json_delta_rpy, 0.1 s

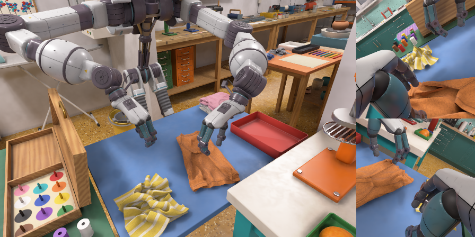R 676 -373 114, 4 14 -99, 100 7 5, 40, tips 21 27 153, 30 88 154, 6 88 154. L 842 -196 100, 0 -14 -99, -11 98 -14, 55, tips 22 -22 153, 30 -96 155, 6 -98 154. Base. Camera 1302 -621 585, -73 46 -51, 55 83 -5

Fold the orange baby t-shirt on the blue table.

{"right": {"position": {"x": -3.4, "y": 0.2, "z": 0.0}}, "left": {"position": {"x": 1.7, "y": -6.0, "z": -0.7}, "rotation": {"roll": -0.1, "pitch": 0.2, "yaw": 3.2}, "grip": 0.45, "thumb": {"thumb_x": -0.1, "thumb_y": -2.7, "thumb_z": -0.2}, "index": {"index_x": 0.1, "index_y": 1.5, "index_z": 0.2}, "middle": {"middle_x": 0.0, "middle_y": 1.0, "middle_z": 0.0}}}
